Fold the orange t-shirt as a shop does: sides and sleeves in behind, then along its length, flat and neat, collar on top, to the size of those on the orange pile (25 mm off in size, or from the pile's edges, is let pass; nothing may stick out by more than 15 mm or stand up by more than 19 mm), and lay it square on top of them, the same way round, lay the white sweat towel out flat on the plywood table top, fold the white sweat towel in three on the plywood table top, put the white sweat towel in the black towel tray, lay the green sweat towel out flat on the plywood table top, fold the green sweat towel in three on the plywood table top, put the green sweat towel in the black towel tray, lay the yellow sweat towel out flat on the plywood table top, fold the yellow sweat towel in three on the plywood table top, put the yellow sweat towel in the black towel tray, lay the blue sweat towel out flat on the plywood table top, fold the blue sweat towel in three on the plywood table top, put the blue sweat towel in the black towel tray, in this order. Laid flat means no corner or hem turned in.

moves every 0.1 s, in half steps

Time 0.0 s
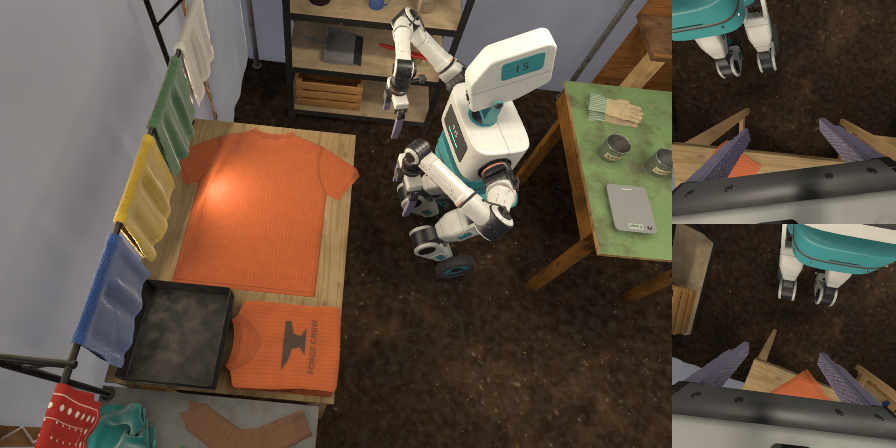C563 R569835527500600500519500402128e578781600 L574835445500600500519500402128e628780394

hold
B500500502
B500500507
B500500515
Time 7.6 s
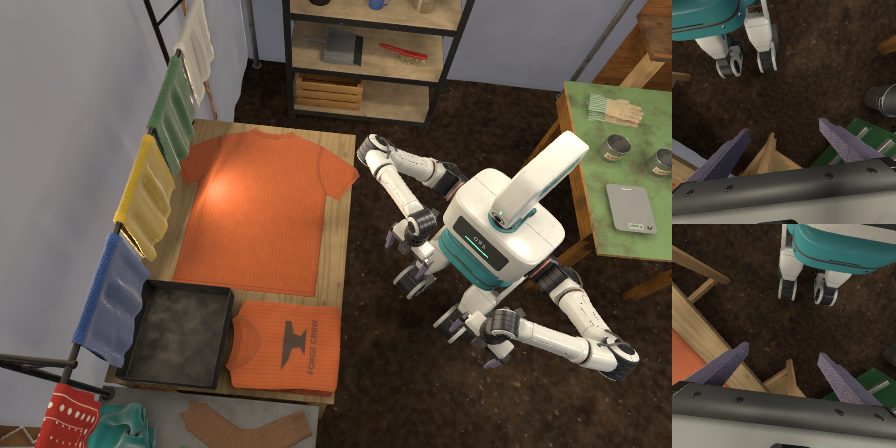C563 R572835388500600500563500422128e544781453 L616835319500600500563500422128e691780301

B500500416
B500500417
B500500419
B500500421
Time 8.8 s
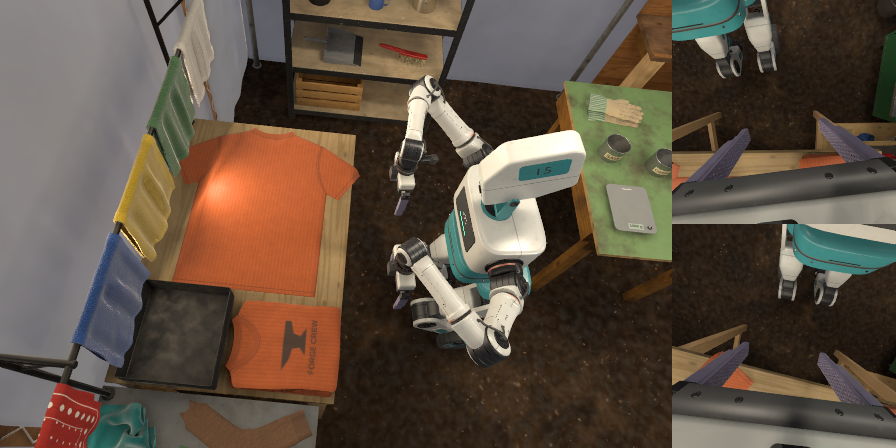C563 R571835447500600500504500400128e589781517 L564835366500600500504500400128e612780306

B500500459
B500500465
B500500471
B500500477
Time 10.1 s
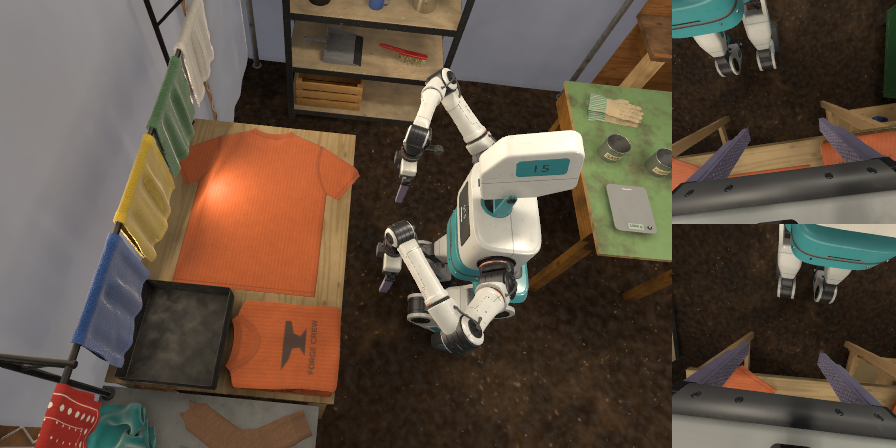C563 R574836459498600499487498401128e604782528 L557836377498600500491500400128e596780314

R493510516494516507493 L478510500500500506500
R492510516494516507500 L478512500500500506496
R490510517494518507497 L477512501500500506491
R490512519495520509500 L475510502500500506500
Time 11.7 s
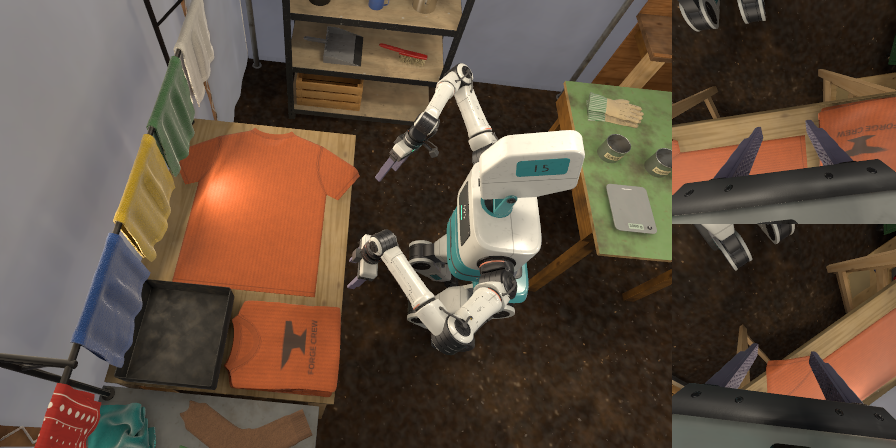C563 R564848478465593488433466434095e626797550 L531847377475597502492500400080e591785315

R487516527490526513496 L465516499502500510494
R487516527490526513500 L466516501502500510500
R486516525491526510496 L466516501500500511495
R486516525491526510500 L465514499500500511500
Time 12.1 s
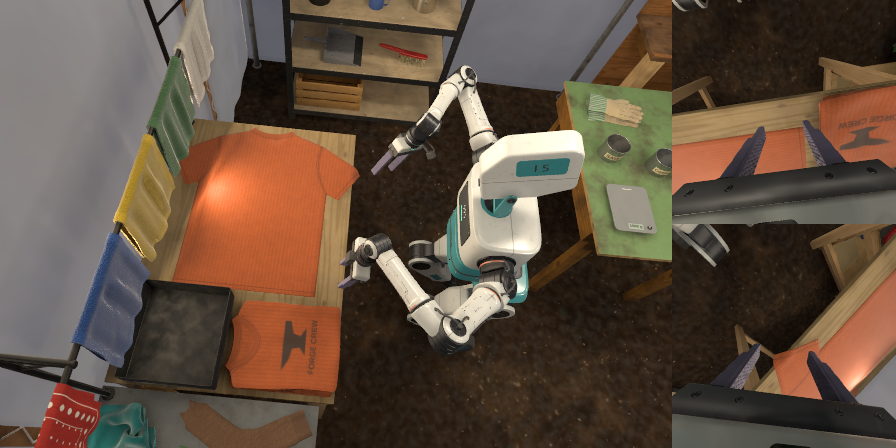C563 R561852484455588489425455451087e632803554 L524851377468595502492500400069e589788315

R486516525492526512497 L466514501502500510495
R488516524491526510500 L468514500501500508500e495502504
R488516524491524510496 L470514499501500508495
R488514524493524509500 L470514499502500510500
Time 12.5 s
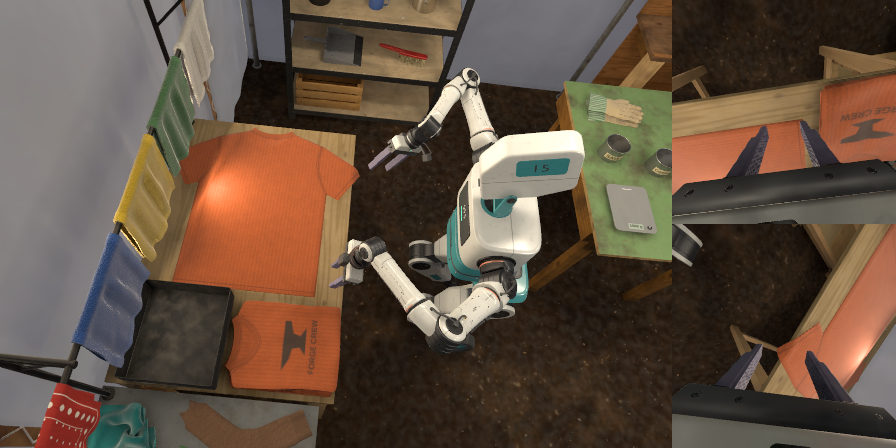C563 R558855489446584493421446470080e637808556 L516854377462592503492500400059e588789316

R489514522493524509497 L470514499501500508495
R489514522493522509500 L471514499499500509500
R491514521493520509497 L473512502499500509496
R490512519493520509500 L475512502501500508500
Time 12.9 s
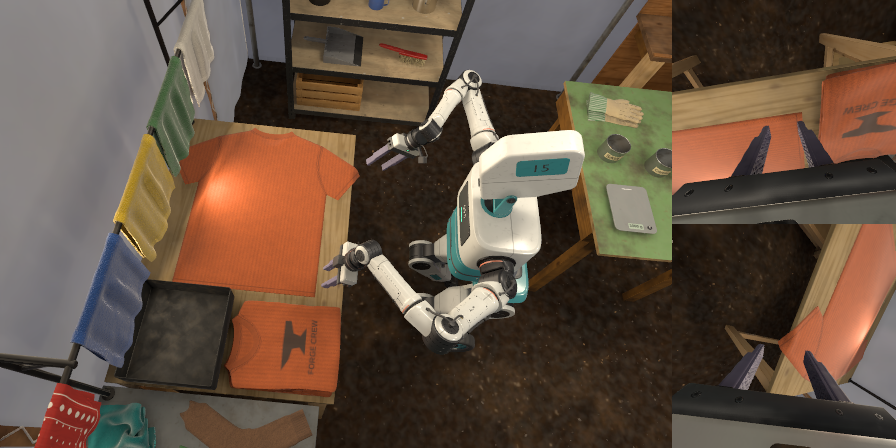C563 R556858494439579498422440486074e640811557 L510857377456590503492500400050e586791316

R490512517494518507500 L476512499500498506497
R492510516494516507500 L478510498500498506500
R493508516494516507496 L478508500500500506497
R493508514494516507500 L481508501502500506500
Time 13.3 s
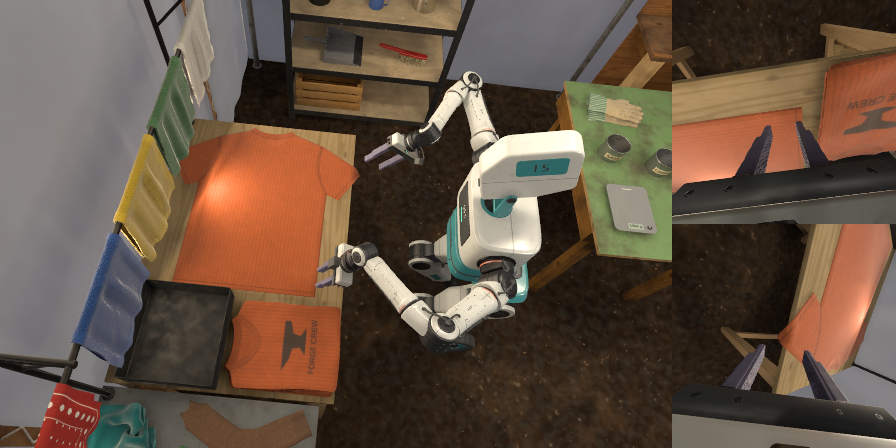C563 R554860497435576502424435500070e641813558 L505859377452588503493500400044e585792317

R493508514496514506500 L483508500501500504500
R497506508 L491504499499500503500
R499502503
hold
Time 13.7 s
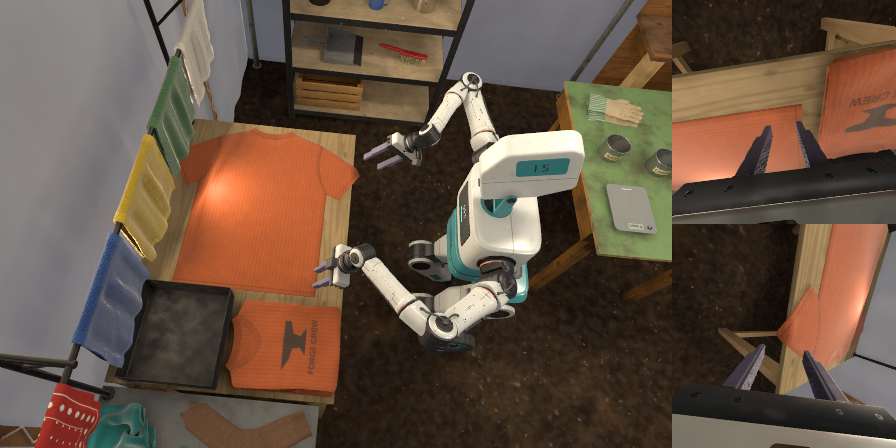C563 R553862499433574505426433506070e641814558 L503860377450587503493500400044e584793317

hold
R497510497 L497504499
R491520495501500502497 L495506498
R487526494500500504500 L495510498
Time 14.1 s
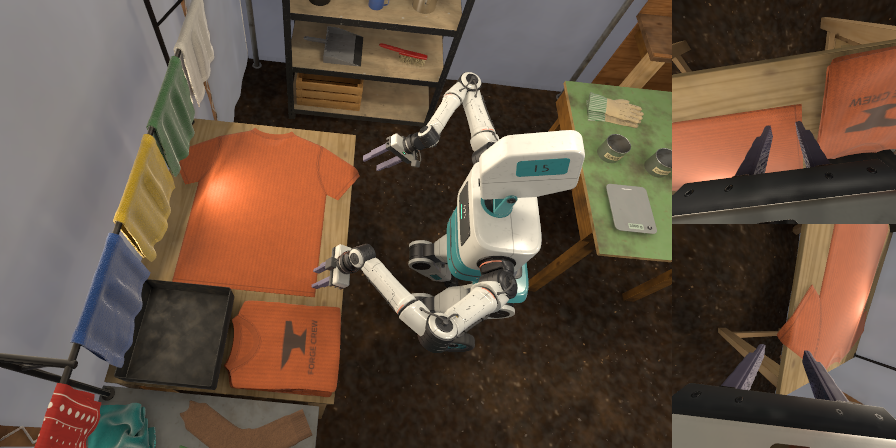C563 R552864499433574505426433505070e640814557 L502861377450587503493500400044e584793317

R487528494500500504500 L495512498
R487530494500500506500 L494514496
R485530491500500506495e481498495 L492514497
R484530492500500506500 L492516497
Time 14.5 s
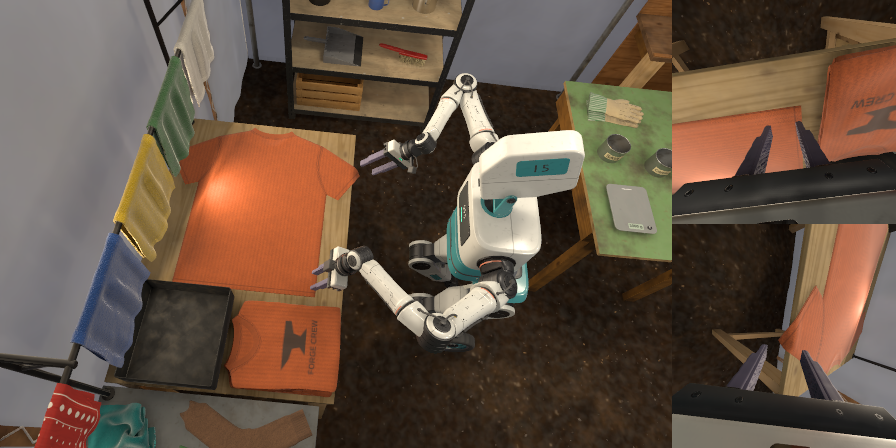C563 R550870497430571505429430505062e637815557 L501864376450587503493500400044e583795318

R481524495500500506500 L494516496e499504498
R487516499500500504500e489514500 L497510497503502501500e503498497
Re498524501 Le502498499
Re506526504 L500500500500500500500
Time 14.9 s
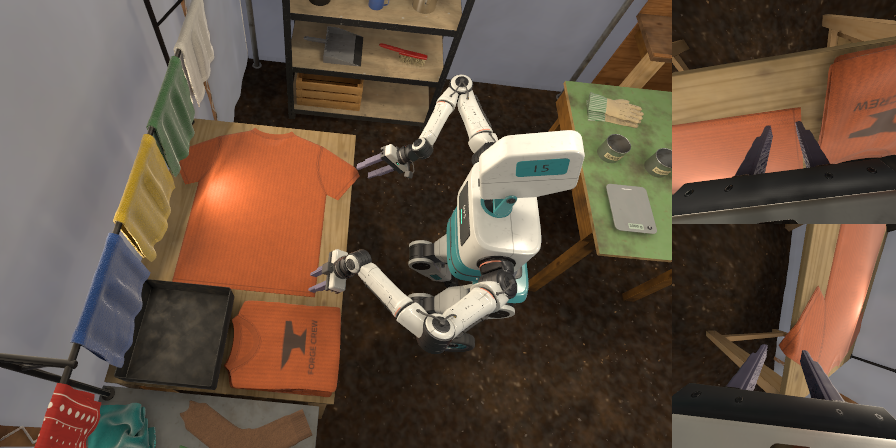C563 R547874496428569505431427505062e634817556 L500866376450586505492501400044e583795317

Re503528501
Re500524500
Re500524500
Re500528500
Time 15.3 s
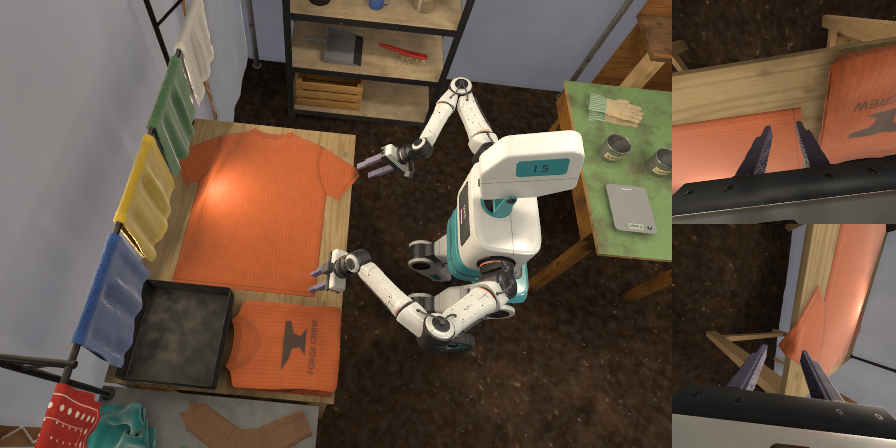C563 R547874496428569505431427505062e635820557 L500866376450587504492500400044e583795318

R500500500e500528500
Re500528500
Re500530500
Re500530500
R496506500501500502497e506578498 L498504501e500498500
R485514500501500504497 L496510500e496506501
R476526505501502508500 L492516497
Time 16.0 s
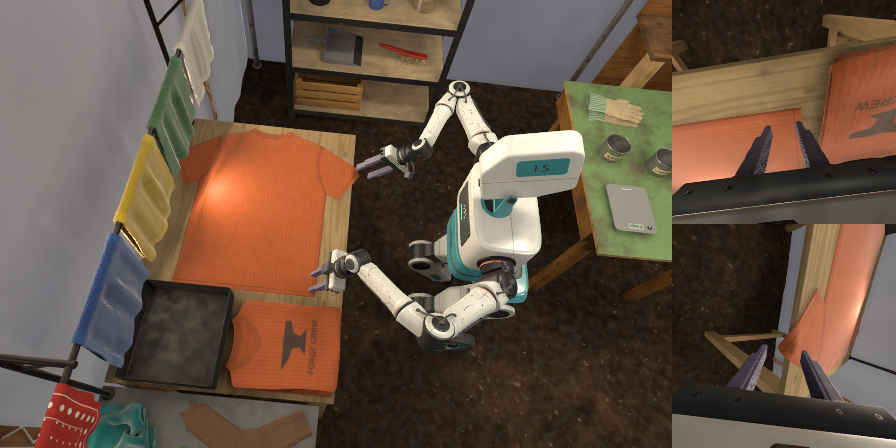C563 R546874495427568505432427504061e634826556 L500867376450586504492500400044e583795318

R468524506502502514500 L492520497
R468518502500500517500 L492518497
R470512501500500515500 L493516499
R471510499501498513500e498524494 L493516499
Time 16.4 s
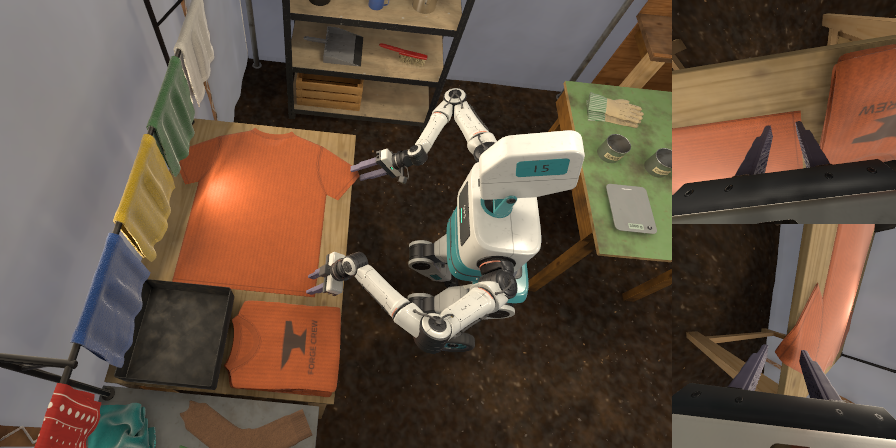C563 R539879497420560506440420505059e634834555 L498871375450587504492500400044e582798318

R474506495501498513500e504552490 L496514500
R482506503501500508500e512562487 L497510499
R492504507e511538491
R498500505501502502500
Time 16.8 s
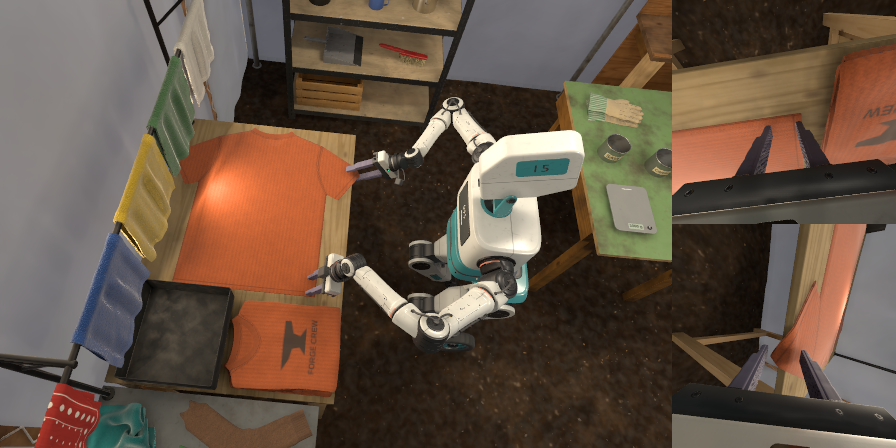C563 R535880497417555506445417504059e635844553 L497873375450587504492500400044e581798318

hold
hold
L500502500
L500504500
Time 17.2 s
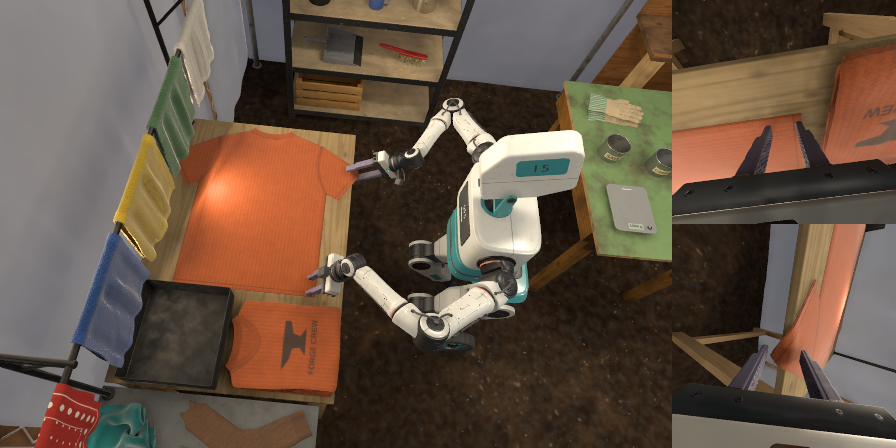C563 R535880497417555507445416504059e635844553 L497873375450587504492500400044e581798318

L500506500
L500506500
L500504500
L500504500
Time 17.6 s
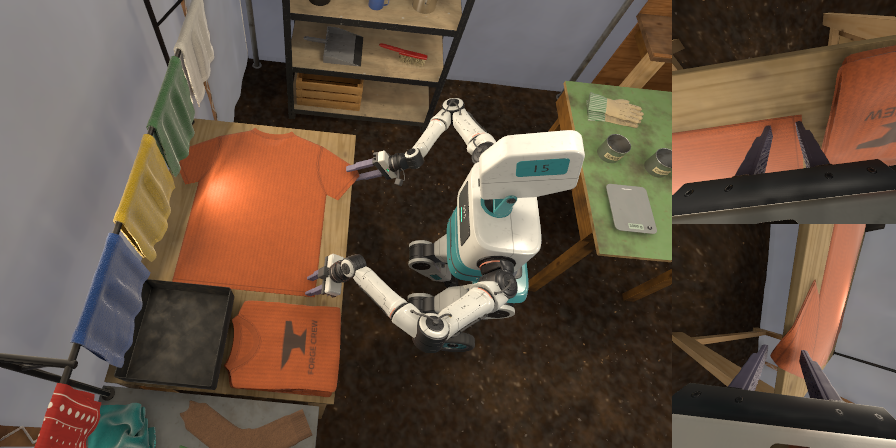C563 R535880497417555507445416504059e635844553 L497874375450587504492500400044e581799318

L500506500
L500508500
L500510500
L500500500
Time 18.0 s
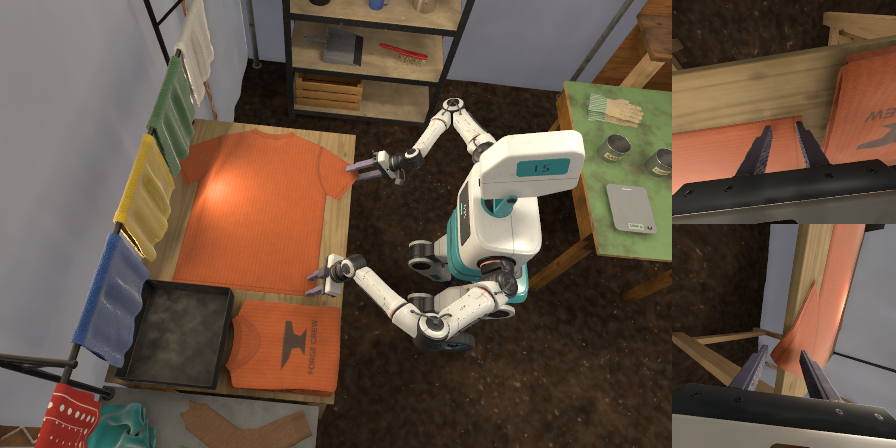C563 R535880497417555507446416504059e635844553 L497874375450586504492500400044e581799319

hold
hold
L500502500
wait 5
L498504501
L498506501
L498506501
hold
L497508499
hold
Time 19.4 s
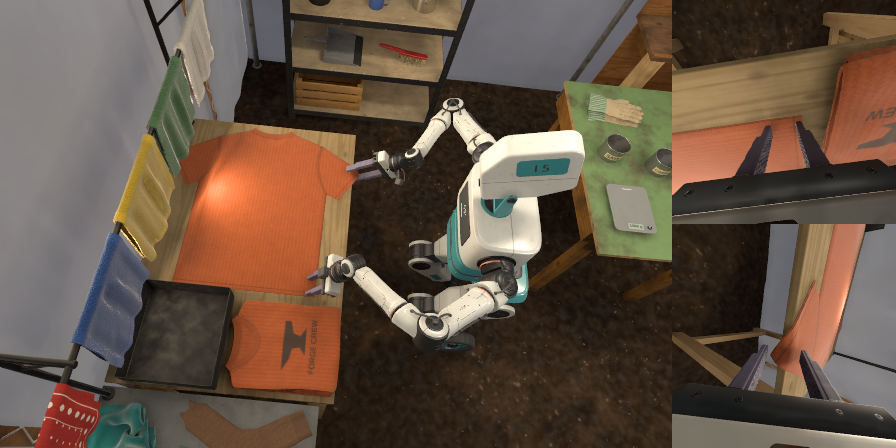C563 R535880497417555507445416504059e635844553 L497874375450586504492500400044e581799319

L498508501500500500495
hold
L499508503501500497490
L500508504
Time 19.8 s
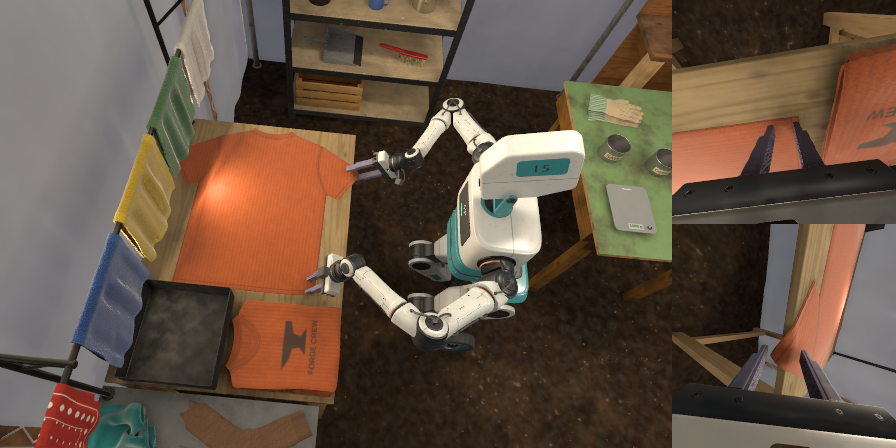C563 R535880497417555507445416504059e635844553 L497874375450587504492500400034e580799319

L500508506500500500492
L500508506
L500508506500500500495
L500510506
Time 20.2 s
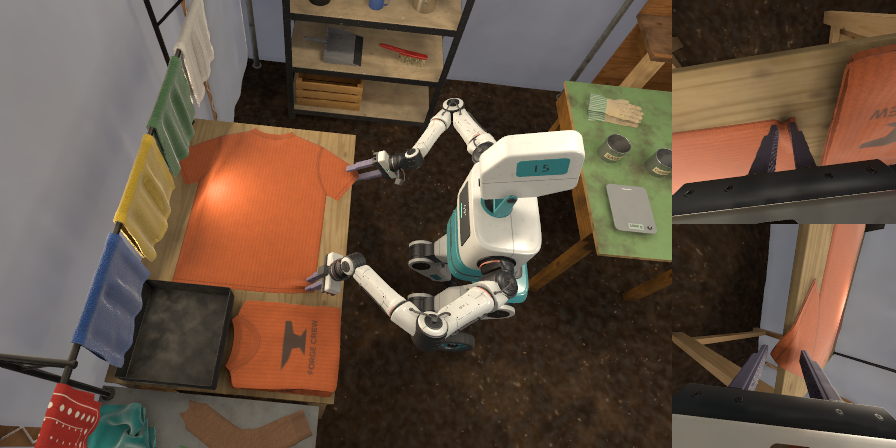C563 R535880497417555507445416504059e635844553 L497874376449586504493500400022e580799320

L500510506501500497495
L501510508
L500510506499502498493
L500510506
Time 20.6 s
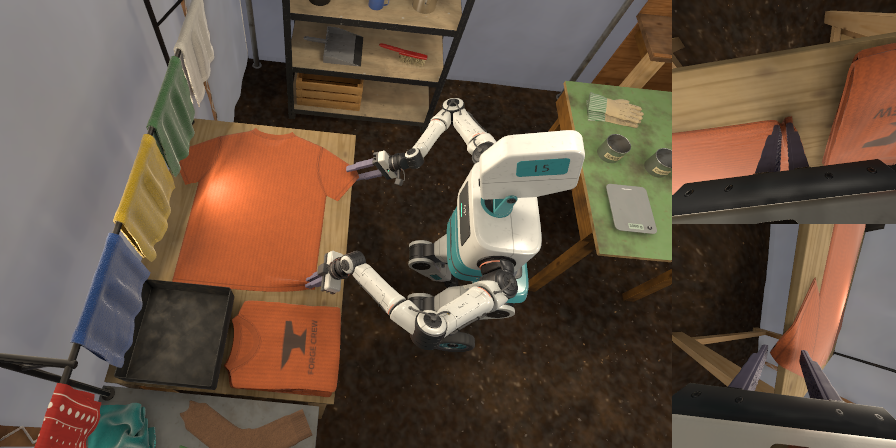C563 R535880497417555507445416504059e635844553 L496874378449586504492500400011e579799321

L500512506501500497497
L501512508
L502512506499500498494
L502512506
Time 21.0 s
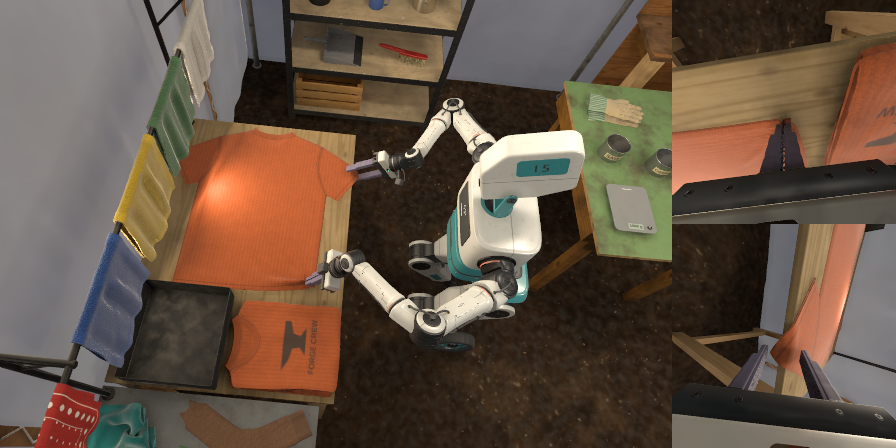C563 R535880497417555507445416504059e635844553 L496874379449586504492500400003e579799321

L502512506
L502512506
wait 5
L501514502
hold
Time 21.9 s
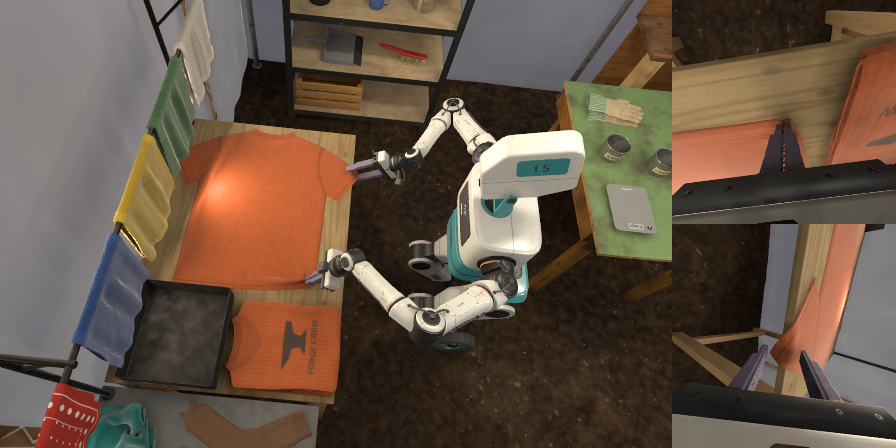C563 R535880497417555507446416504059e635844553 L496874379449586503492500400003e578799322

hold
hold
R502490499500500500495
R504478500500500500489
R506476500
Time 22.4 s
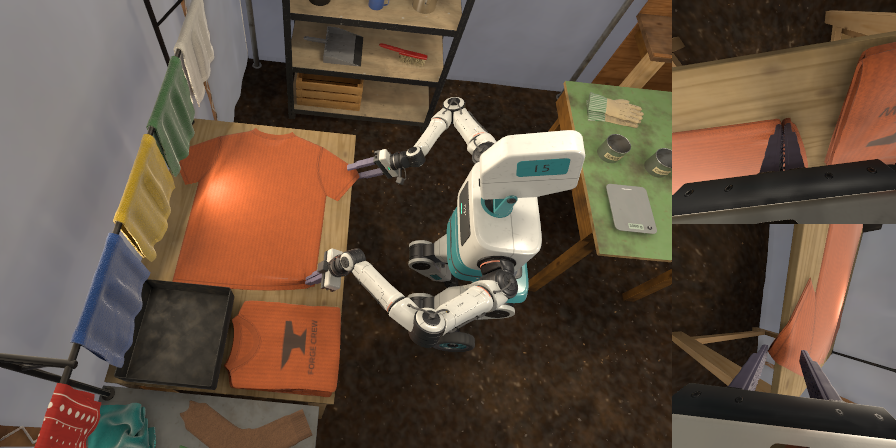C563 R536876497416554507446416504059e636843554 L496874379449586503492500400003e578799322

R506480498500500500483
R504486500
R503490501500500500492
R502496499
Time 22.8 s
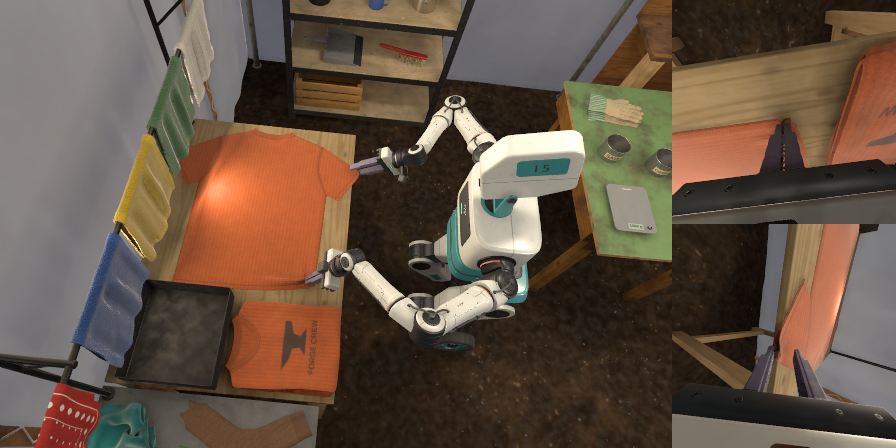C563 R537873497416554507446416504035e636841554 L496874379449586503492500400003e578799322

R502502499500500500493
R504506499
R504506499500500500493
R502506499
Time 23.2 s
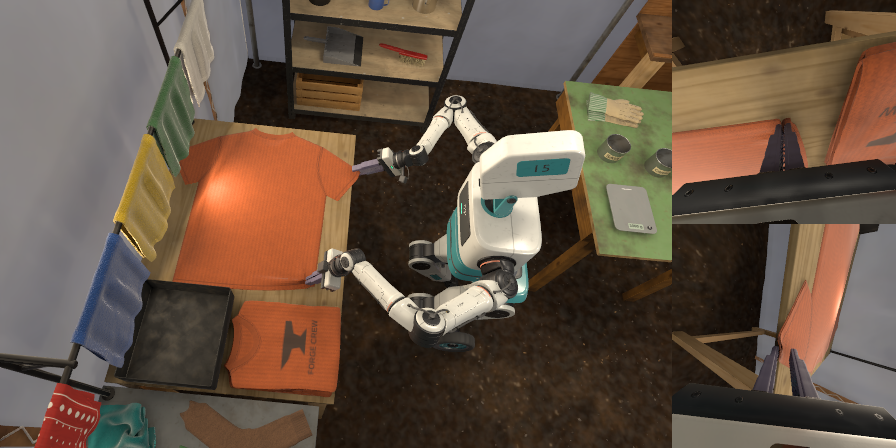C563 R538874497416554507446416504021e636841554 L496874379449586503492500400003e578799322

R502506499500500500493
R502506499
R503506501499500498495
hold
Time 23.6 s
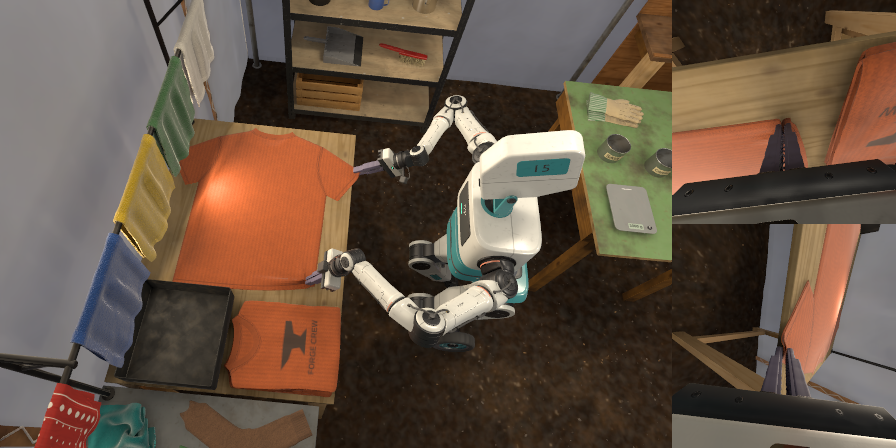C563 R539875497417555506445416504007e637841554 L496874379449586503492500400003e578799322

R500504500500500500495
R500504500
R502506499
hold
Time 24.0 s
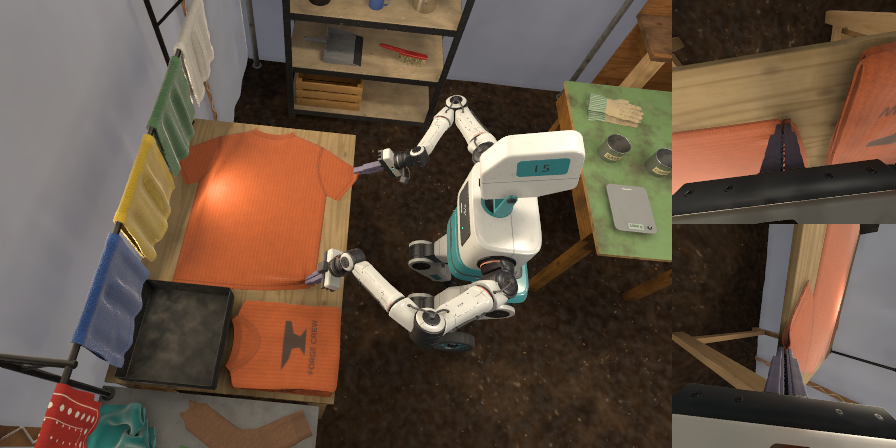C563 R539875497416554507446416504003e637841555 L496874379449586503492500400003e578799322

hold
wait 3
R506500500499500492500 L509508501
R514494498498500486500 L515504500
R519490499499498481500 L519498499501500497500
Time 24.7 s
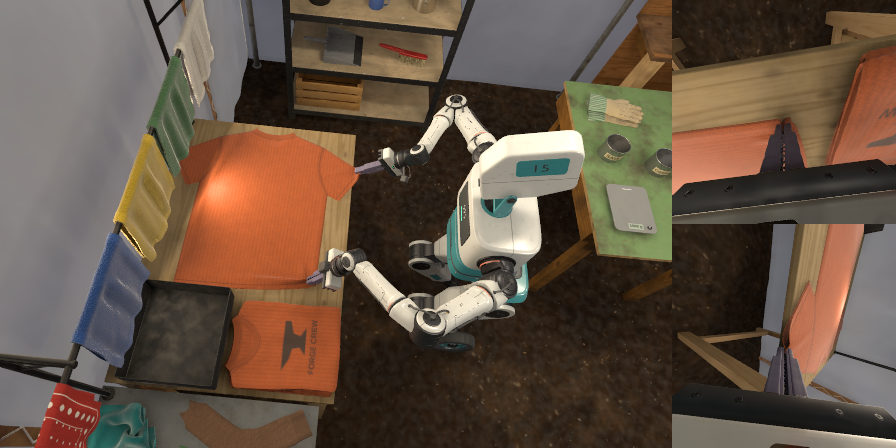C563 R540875497419558506442419505002e637840555 L498874380450586504492500400003e579799321

R522486500501500480500 L522494495
R523486499500500478500 L525492497
R527488498497500477500 L525490498
R529492497497500477500 L529492497
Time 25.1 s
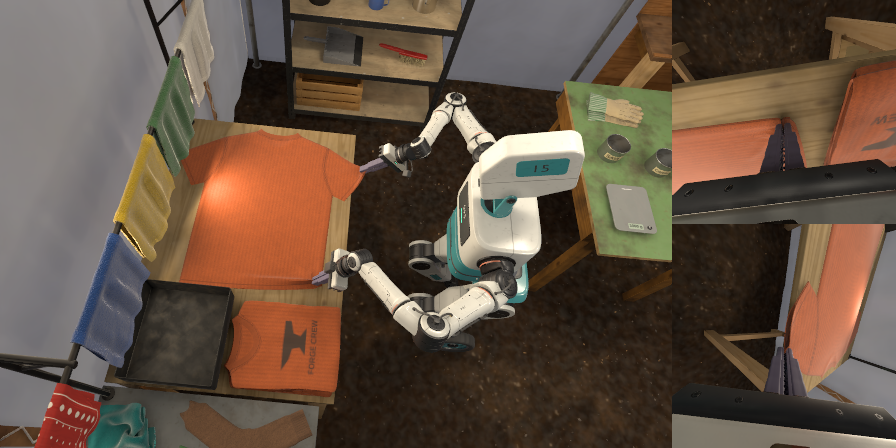C563 R545872496429570505430429505002e634837555 L503873379450587504492500400003e581798318

R533492497498500479500 L533494497
R537492496499500481500 L538496498
R540494497500500478500 L540496497
R542496496499500477500 L542496496
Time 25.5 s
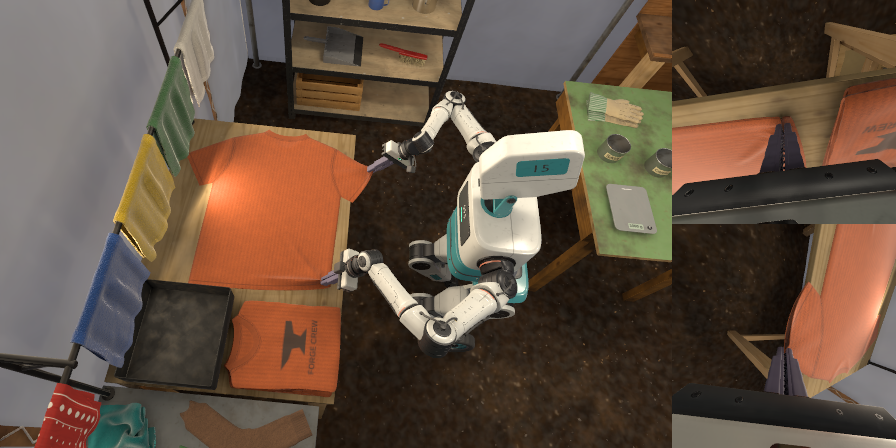C563 R553870496441580504420440506002e632836554 L511872379450587504492500400003e585797314

R542494498499500477500 L543498495
R544496497497500477500 L544498497
R544496497498500479500 L543498495501500497500e519492484
R544496497500500478500 L543498495500500496500
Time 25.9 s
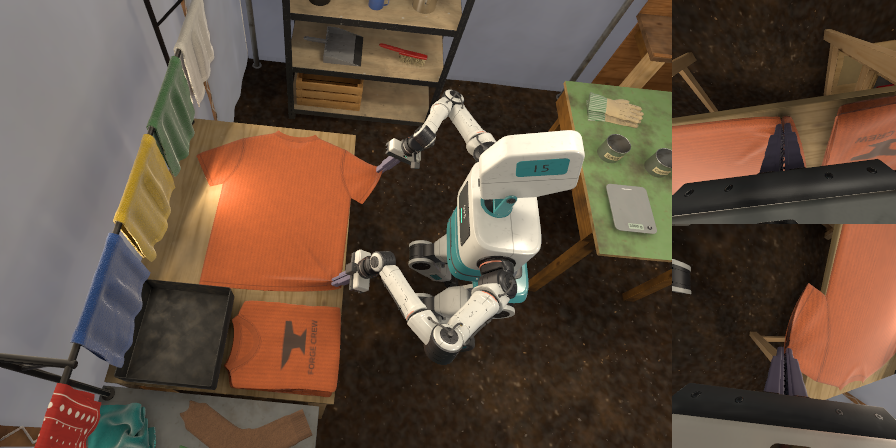C563 R563869495454589503411454506002e630834554 L520871378451587504492501400003e589796310

R543498495500500478500 L544498497500500496500
R542498496499502481500 L542498498500500496500
R540498499499502481500 L540498497500500494500
R539496499499500481500 L540498497
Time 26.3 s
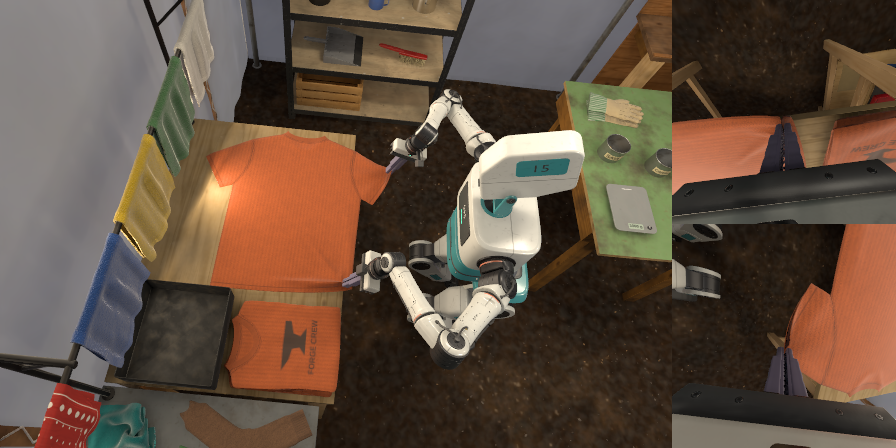C563 R572869494468595503406468507002e627833554 L530870377454588504492501400003e592795307

R538498498497500482500 L538500498500500496500
R535498497498500484500e501480502 L537500496500500496500
R533498497500500485500e502474506 L535500497499500496500
R532500498498500486500e503482503 L532500498499500496500
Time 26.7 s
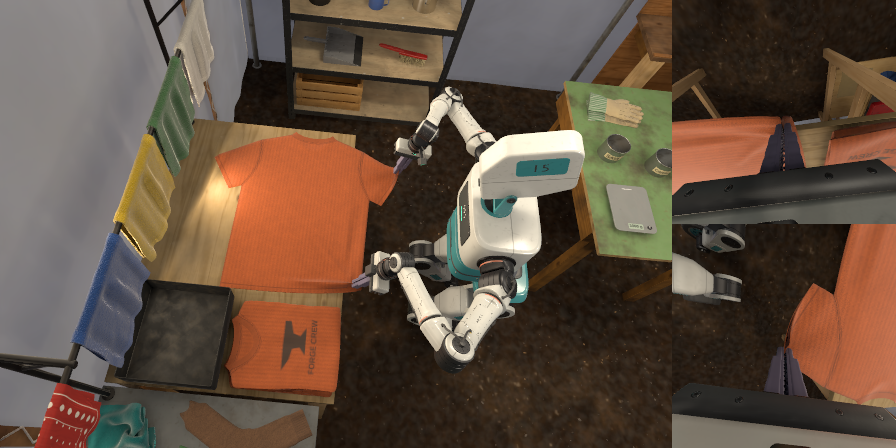C563 R580868494479598502402479507002e627829554 L538870376456590504492501400003e595795305

R530500499499500487500e503488503 L530500499500500496500
R525500498499500487500e501492504 L527500498500500496500
R523500497500500489500e501490504 L523500497
R514500498500500494500e500492500 L513500499499500498500
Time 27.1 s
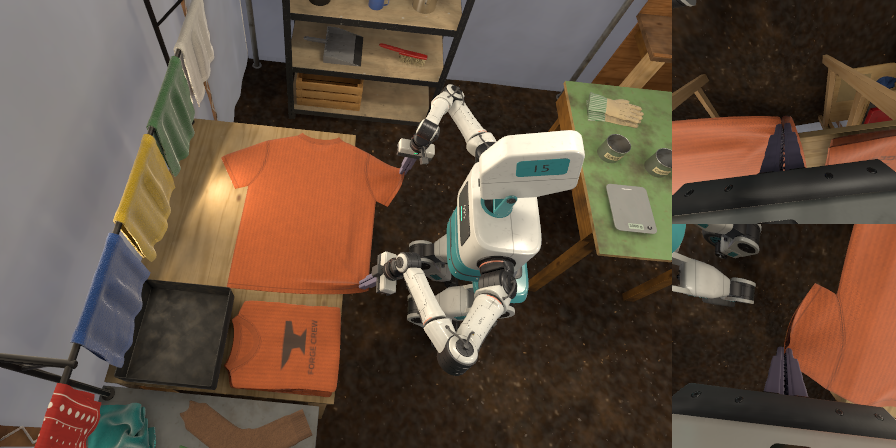C563 R586868493488599501401488507002e628827554 L544870376458591504492501400003e597795304

hold
hold
hold
hold
hold
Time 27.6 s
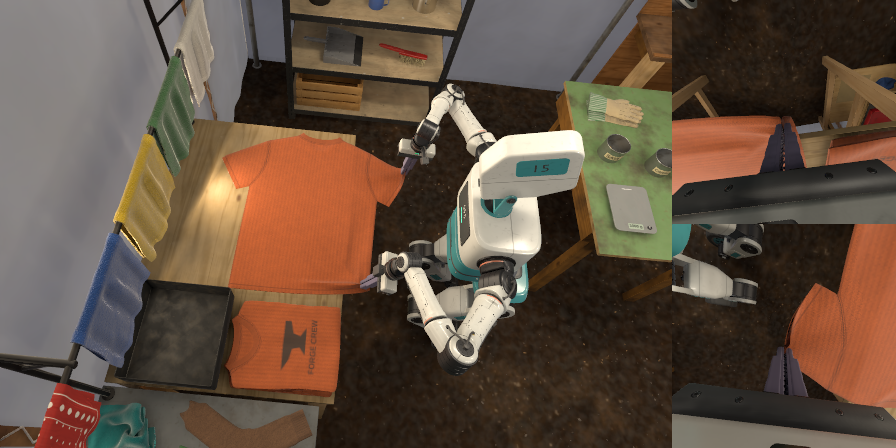C563 R586868493489599501401489507002e628827555 L544870376458591504492501400003e596795304

R496488500 L498496501501500497500
R491474499 L496490500500500494500
R489464500e489476500 L494486500500500494500
R487462501e493470499 L494486500500500494500e499492503
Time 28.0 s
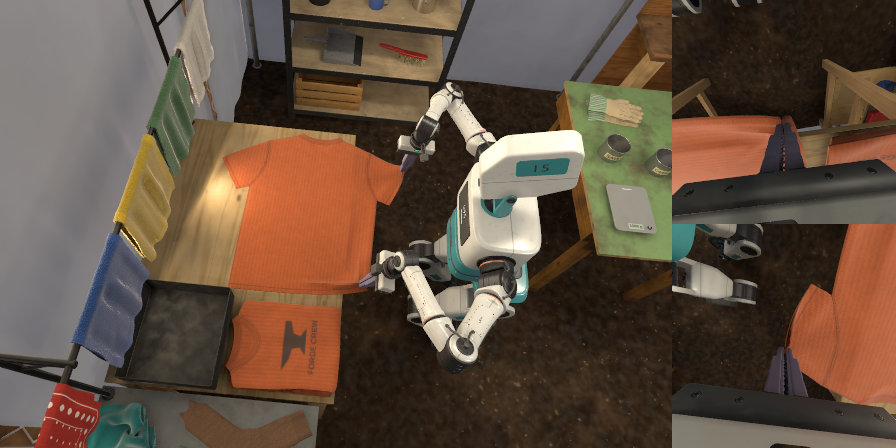C563 R584862493488599501401488507002e626824554 L543868376462592504492501400003e596794304

R486460502501500502500e492472497 L493486499499500492500e497488508
R483460500501500502500e490472496 L492486501499500492500
R481458501e487468494 L492486501499500492500
R479458502e487470494 L491484499499500492500
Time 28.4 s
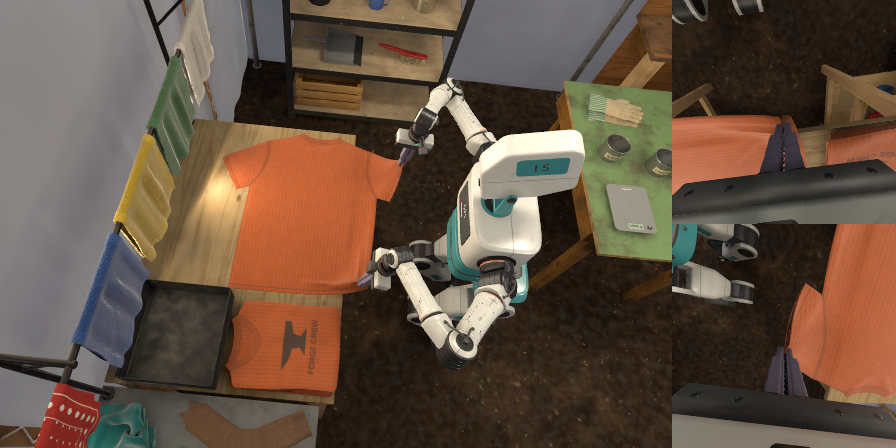C563 R580853494488599501401488507002e623817553 L541865376468595503492500400003e595792306

R477458501499500503500e489474494 L489484500498500490500
R473458502e487470490 L487486501498500490500
R468458502e485466489 L486486502500500489500
R467458503e484466487 L486486502499500487500
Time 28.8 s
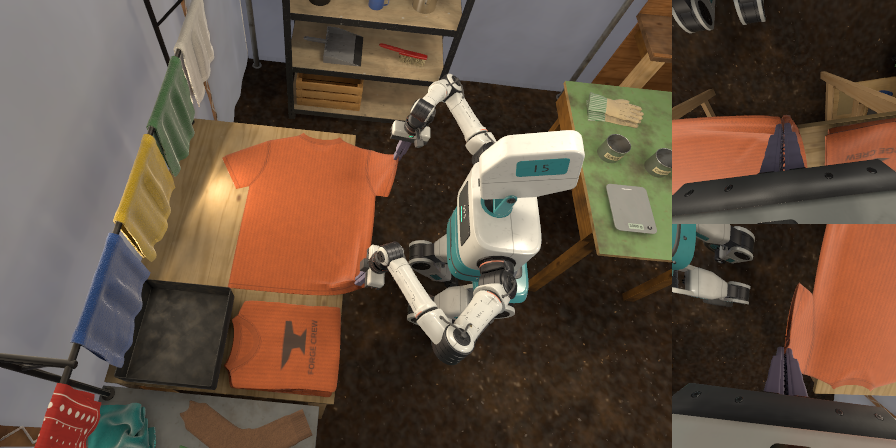C563 R574844494487599501401487507002e620811551 L539862376476597502492500400003e593790309

R462458502e486462486 L484486502499500487500
R457458505e487456484 L483486500499500487500
R452458504e486454482 L481486501499500487500
R450460503e485454478 L481488501499500487500
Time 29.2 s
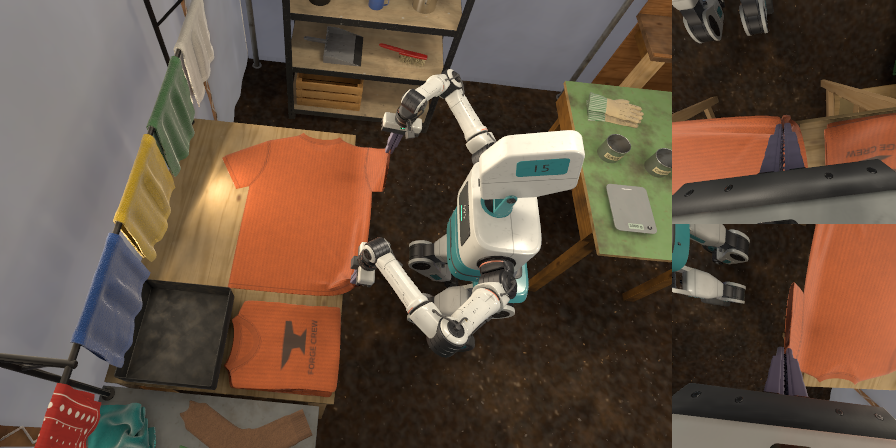C563 R565835495487599501401487507002e617802547 L535859376486599501492500400003e589789314

R446462505e486452476 L479488502499500487500
R444466505e488454475 L479490502499500487500
R443472504e487456473 L477492503499500487500
R443480504e482466473 L477494501499500487500
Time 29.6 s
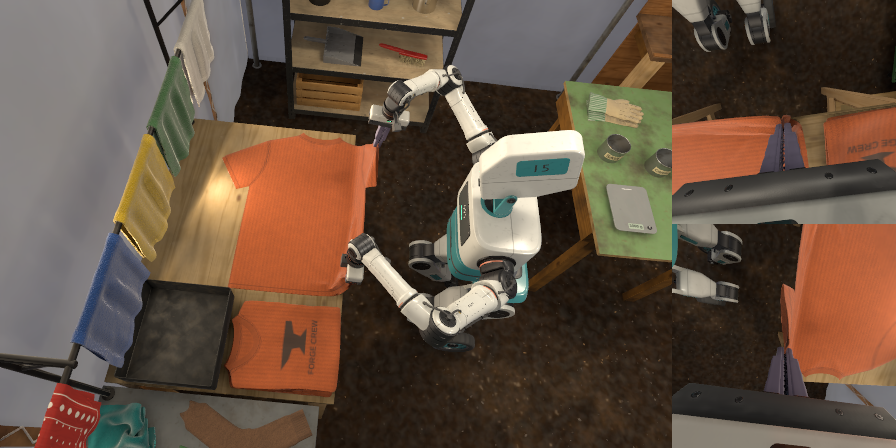C563 R552828496487599501401487507002e614792542 L530856377496600501492501400003e584789320

R446488505 L478496500499500487500
R447494506 L479498502497500488500
R448498506 L479500502497500488500
R450498503 L481500501499500487500
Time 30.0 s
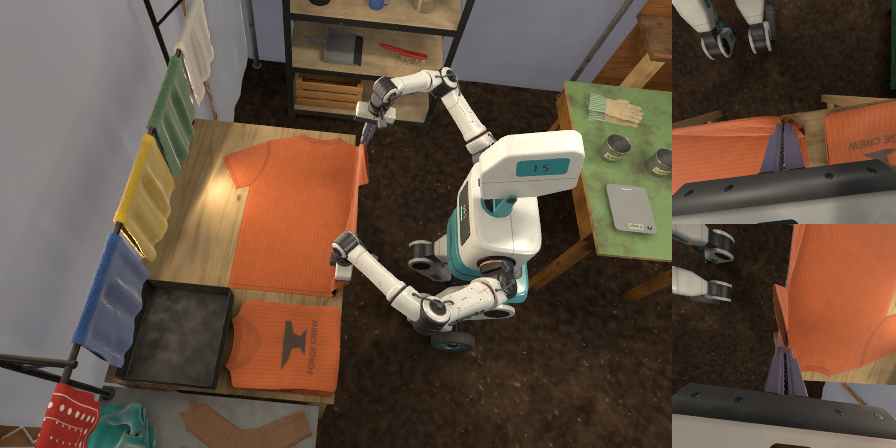C563 R541827497487599500401487507002e608789536 L525856377506600500492500400003e579790327

R450498503 L481502501500500489500
R451500502 L482500503498500490500
R454500503 L481500501498500490500
R455500505 L483500500499500492500
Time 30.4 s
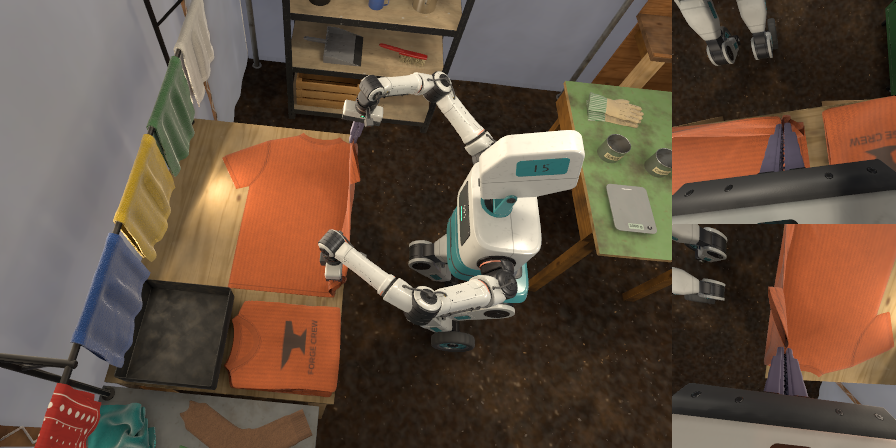C563 R530826498487599500401487507002e601789530 L521856377514599499492500400003e575792335

R458500504 L485502500499500492500
R462498502 L486500502499500492500
R464498502 L486500502499500492500
R468500502 L487500501500500494500
